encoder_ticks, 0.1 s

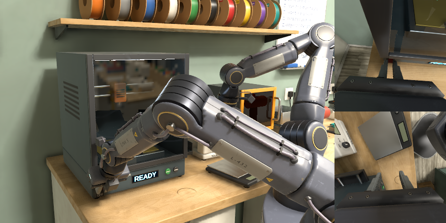R joints -41 -13 -34 127 -37 64 -14, 310 -286 172, 13 -9 -99, -57 81 -15, 51. L joints -8 62 16 74 -32 18 -10, 661 -60 45, 46 -46 -76, -70 -71 0, 13. Torso joints 521. Camera 263 754 480, 22 -95 -21, -97 -23 0
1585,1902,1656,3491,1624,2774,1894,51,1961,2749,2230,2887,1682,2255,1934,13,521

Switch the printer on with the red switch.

1585,1902,1656,3491,1624,2774,1894,51,1961,2749,2230,2887,1682,2256,1934,30,521
